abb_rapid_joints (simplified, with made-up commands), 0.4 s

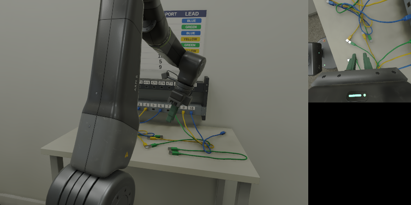R joints -6 24 83 21 74 -96, 507 63 922, -3 34 -94, 99 11 1, 20. Torso joints 313. Base. Camera -145 -244 1144, 84 50 -22, 51 -86 3
MoveAbsJ [-6.2,23.5,83.4,20.6,73.7,-95.9], v10, fine, tool0;
g_MoveTo 20.4;
Set_torso [312.5];
Set_base [0.0,0.0,0.0];

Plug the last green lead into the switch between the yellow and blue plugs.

MoveAbsJ [2.4,31.2,82.9,25.0,79.9,-124.2], v200, fine, tool0;
Set_base [0.1,0.1,0.0];
